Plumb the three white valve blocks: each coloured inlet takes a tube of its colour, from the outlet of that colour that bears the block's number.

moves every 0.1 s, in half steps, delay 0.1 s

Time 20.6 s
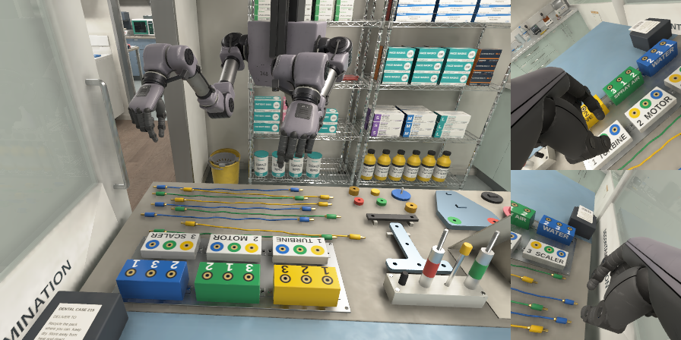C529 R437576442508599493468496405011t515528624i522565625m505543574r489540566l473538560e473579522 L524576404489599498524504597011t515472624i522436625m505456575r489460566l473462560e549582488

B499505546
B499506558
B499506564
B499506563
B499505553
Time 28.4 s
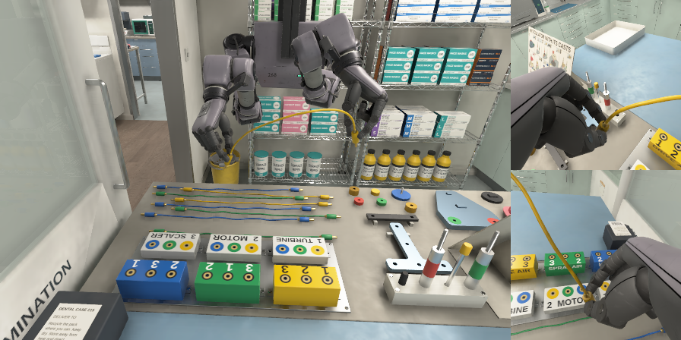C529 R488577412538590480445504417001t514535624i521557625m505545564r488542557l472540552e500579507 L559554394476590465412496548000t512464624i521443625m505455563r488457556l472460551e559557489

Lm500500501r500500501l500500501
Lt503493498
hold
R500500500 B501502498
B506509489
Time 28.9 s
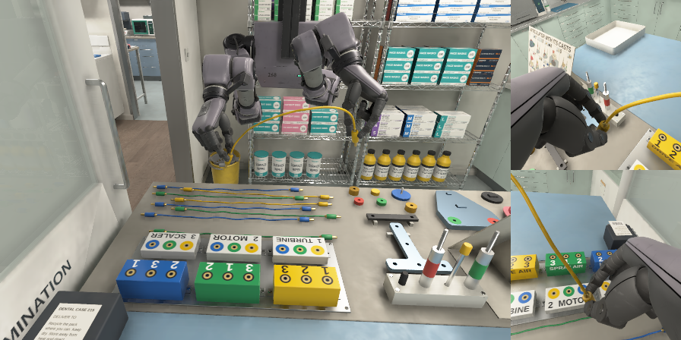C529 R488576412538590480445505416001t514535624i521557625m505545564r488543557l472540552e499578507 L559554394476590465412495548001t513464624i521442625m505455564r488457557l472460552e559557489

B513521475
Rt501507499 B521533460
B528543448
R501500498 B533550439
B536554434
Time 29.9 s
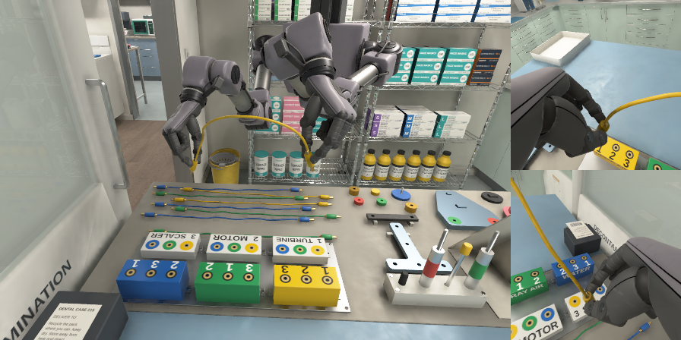C529 R467576404530590469422504438001t513535625i521557625m505545564r488543557l472540552e508579491 L529554365466590474432496573001t513464624i521442625m505455564r488457557l472460552e559557455

B506510487
hold
hold
hold
hold
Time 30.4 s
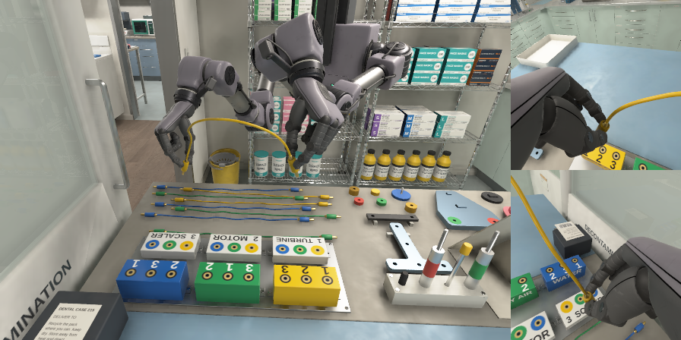C529 R464577404528590468419505442001t513535625i521557625m505545564r488543557l472540552e509578488 L523554362465590476436495577001t513464624i521442626m505455564r488457557l472460552e558557450

hold
hold
R499500488497496497500t502508497i499492497 L499520498497492505500t501493498i499508497
R499500475496494493500 L500544494492480510500t501492498i499509497
R500502461492490488500i499491497m500500499r500500499l500500499 L499576490488468516500t502491497i499510496
R498502449489486484500 L498594486485460521500i500509497m500500499r500500499l500500499
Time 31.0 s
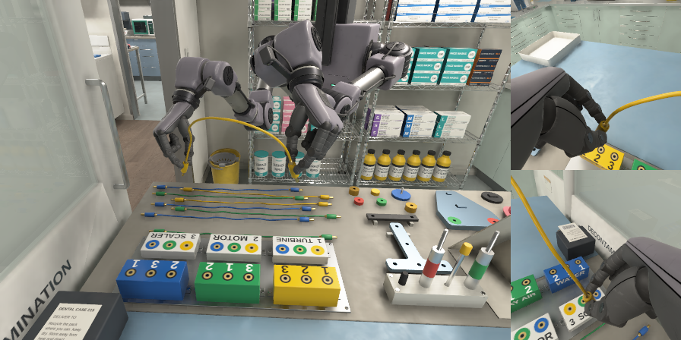C529 R464577401531589467420506440000t513536624i521557625m505545564r488543557l472540552e507577488 L523558361463589472432495573000t512464624i521442625m505455564r488457557l472460552e558560451

R499502442486484481500t502509497i499491497 L498606484485456523500t503490497
R498500440486484481500t503512497i499489496 L498606484484456523500t503491498
R498502440486484481500t503514496i499487495 L498610484484458523500
R499502442487484483500t504515495i499485494 L496612486485460521500t503492498
R498502449487486483500t504517494i499483493 L497604490492472515500
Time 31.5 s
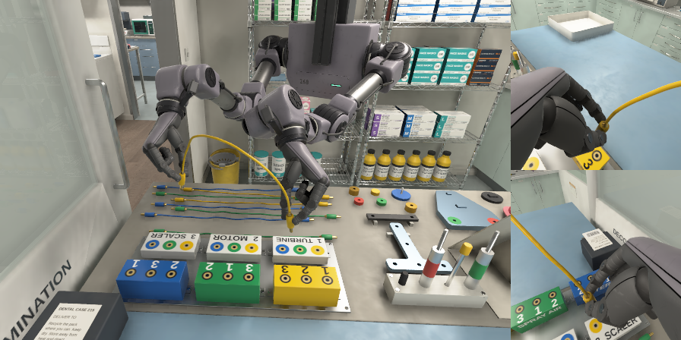C529 R465577387549580465430511429000t512536624i521557625m505545563r488542556l472540551e498568485 L522583356463576447411488545000t512464624i521443625m505455563r488457556l472460551e560573457

R498500455488488487500t504519493i498481492 L498588494494486508500
R499502467491492490500 L501568498
R501500479494494493500t506518493 L502544499501498502500
R499500490497498497500 L500516500t503490497i499509496
Rt507512496i499488495 L500504500500500500500t503491498i499508497
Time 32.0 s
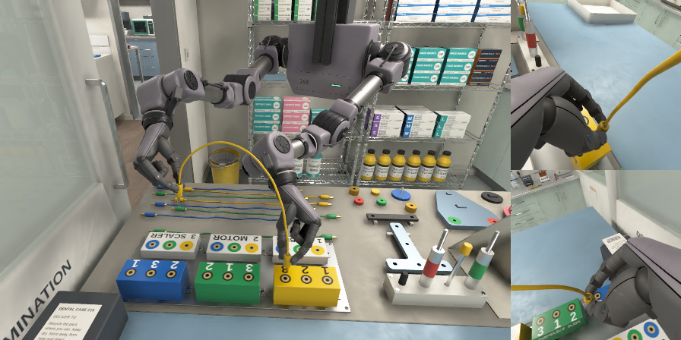C529 R465577377561571464439513422000t510537624i521556625m505545563r488542556l472540551e492553483 L522603355465570438407484533000t512464624i521443625m505455563r488457556l472460551e561577458

Rt506507498i499492497r500501499
hold
hold
L496506501
L492512502
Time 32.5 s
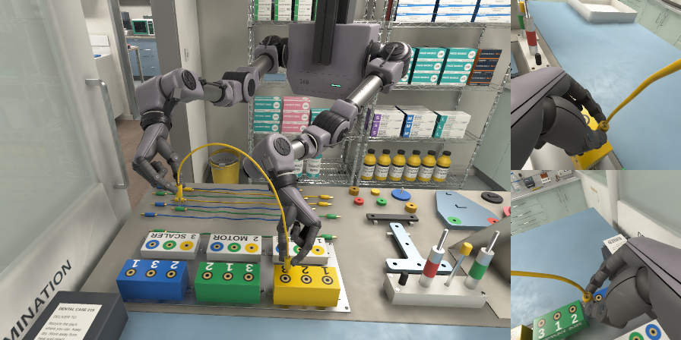C529 R465577376561570464439513422000t513535624i521557626m505545563r488543555l472540551e492552483 L522604355465570438407484533000t512464625i521442625m505455563r488457556l472460551e562577458

L494516502
L498514501
L500514500
L500512500
L500510500
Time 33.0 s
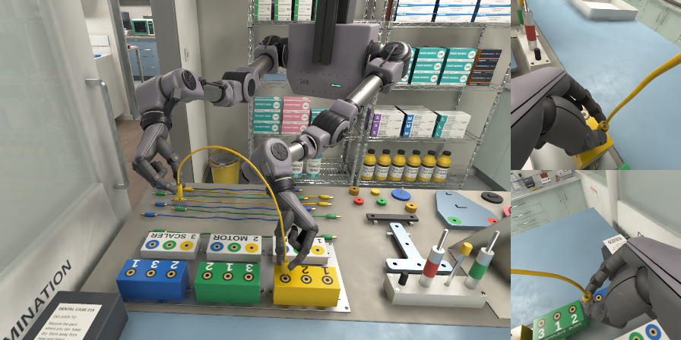C529 R465577376561570464439513422001t513535624i521557626m505545563r488543555l472540551e492552483 L521607355465570438407484533000t512464625i521442625m505455563r488457556l472460551e561577458

L500506500
L500504500
hold
hold
L502506499t503490496i499510496
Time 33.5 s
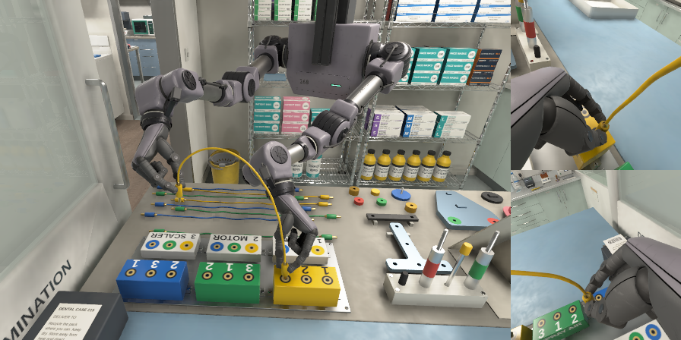C529 R465577376561570464439513422001t513535624i521557626m505545563r488543555l472540551e492552483 L521609355465570438407484533000t512464625i521442625m505455563r488457556l472460551e562577458

L504510499t503489496i499511496
L504512499
L504514501t503486496i499513495
L502518501t504484494i499515493
L503520503t504481493i499517492
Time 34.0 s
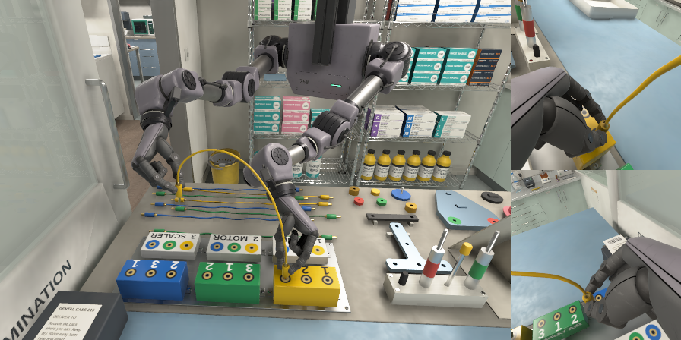C529 R465577376561570464439513422001t513535624i521557626m505545563r488543555l472540551e492552483 L522610354465570438407484533000t513464624i521443625m505455563r488457556l472460551e562578458

L503522503t504478492i499519491
L503522503t504476490i498521490
L503526503t504475490i498522490
L505528505
Lt505475490
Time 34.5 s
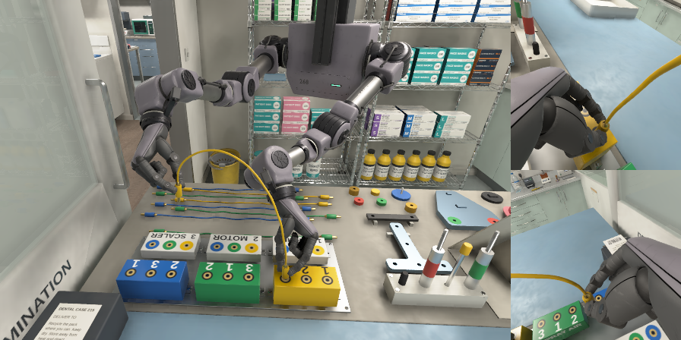C529 R465577376561570464439512422001t513535624i521557626m505545563r488543555l472540551e492552483 L522611354465569437407483533000t513464624i521444624m505455563r488457556l472460551e562579459

hold
hold
Rt502509498 L505526503
L504526501
L504526501
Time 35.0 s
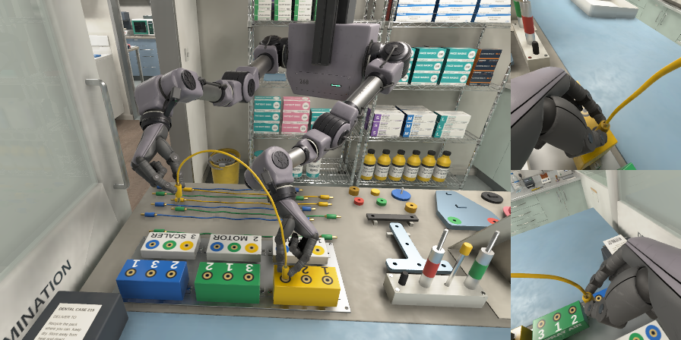C529 R465577376561570464439512422001t513535624i521557626m505545563r488543555l472540551e492552483 L522611354465569437407483534000t513464624i521444625m505455563r488457556l472460551e563579459

hold
L505526503
hold
L505524503t504480493i499517493
L502518501t501493498i499506498
L502508499t500501500i500499500
L500500500
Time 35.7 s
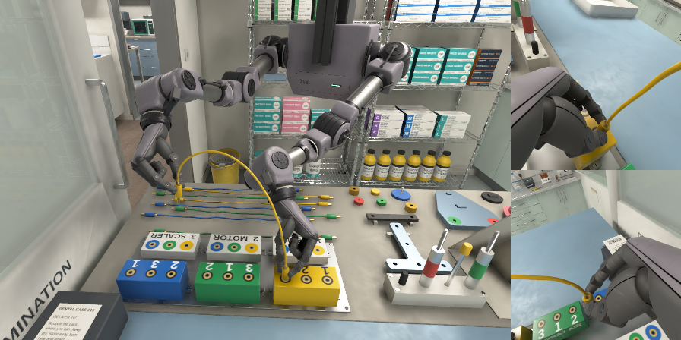C529 R465577376561570464439512422000t513535624i521557626m505545563r488543555l472540551e492552483 L522611354465569437407483533000t513465624i521444625m505455563r488457556l472460551e562579458

L500490500i500499500
L498482499499500498500t500500499i500499500
L498476499t500502500i500498500
L498478499499500498500t501505500i500495500m500501503r500501503l500501502
L498480499499500498500t502505500i501494500m500501506r500501505l500501504
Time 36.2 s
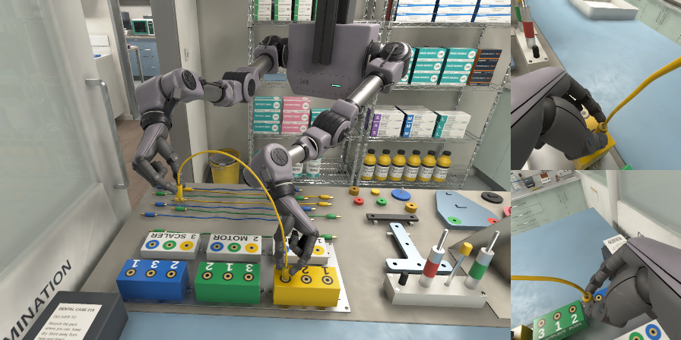C529 R465577376561570464439513422000t513535624i521557626m505545563r488543555l472540551e492552483 L522609354466570438407484533004t513467624i521441625m505455563r488457556l472460551e562577457

L499488498t502503500i500496500r500501505l500501505
L500494500m500500506r500501506l500501505
Lm500500506r500501505l500501504
Lr500501504l500501503
Lt500498500m500500503l500501502
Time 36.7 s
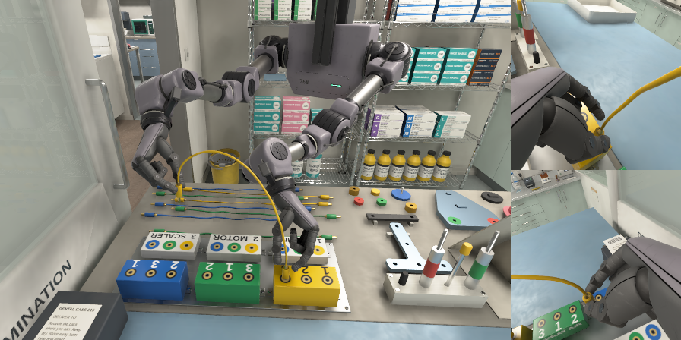C529 R465577376561570464439513422000t513535624i521557626m505545563r488543555l472540551e492552483 L521606354467571438407485533010t515471624i522436625m505456571r489459564l473462557e561576457

L500502500t501495500i500503500r500501501
Lt500496500
L502502499t500496500i500503500
L502502499t500496500i500504500
L500504500
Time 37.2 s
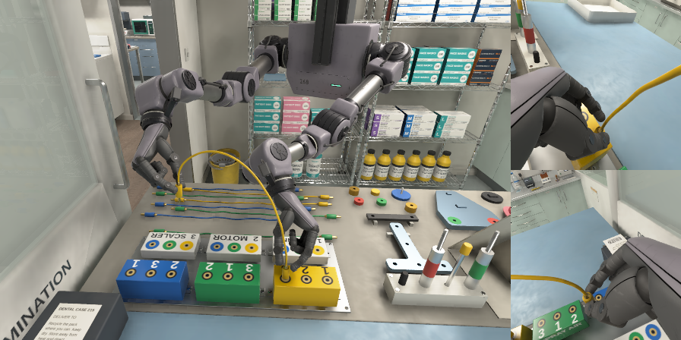C529 R465577376561570464439513422000t513535624i521557626m505545563r488543555l472540551e492552483 L522606354466571438407485533005t515467624i522439625m505456574r489460566l473462559e561576457

L500506500t500496500i500504500
L500508500t500496500i500504500
L502512501t500496500i500504500
L503514503t500501500i500504500
L504518505t500494498i500505498
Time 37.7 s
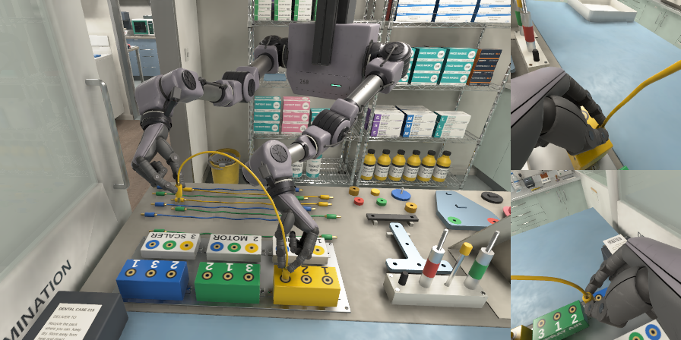C529 R465577376561570464439513422000t513535624i521557626m505545563r488543555l472540551e492552483 L522607354466570437407485533000t516463625i521444626m505456574r489460566l473462559e562577457

L504522505t499492497i499506497m500500498r500499499l500500499
L504526507i500504498r500499498
L505530509m500500497l500500498
L505534509i500505498r500500498
L505538511
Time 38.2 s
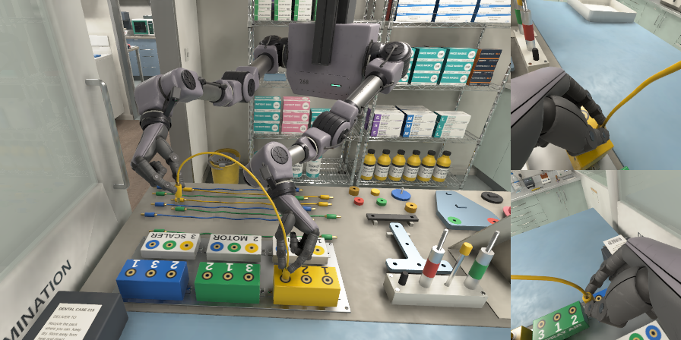C529 R465577376561570463439512422000t513535624i521557626m505545563r488543555l472540551e492552483 L522608354466569436407485534000t517463624i521444625m505456572r489459564l473462558e562578458

L505542511t499491497i499508497m500500499l500499499
L505542511
Lt500487496i499512496m500500499r500500499
Lt501486496i499513495m500500499r500500498l500500499
Lt502485495i499514494m500500498
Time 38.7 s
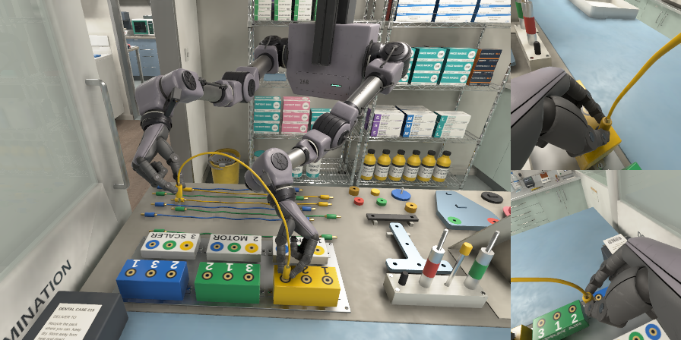C529 R465577376561570464439513422000t513535624i521557626m505545563r488543555l472540551e492552483 L522613355466570437407485533000t516464624i521442626m505456570r489460563l473462556e563579459

Li499513495
L501508502t500493498i499506498m500500499
L500504500t499500500i500499500m500500501r500500501l500500501
L500502500t500501500
L500500500t500501500i500499500
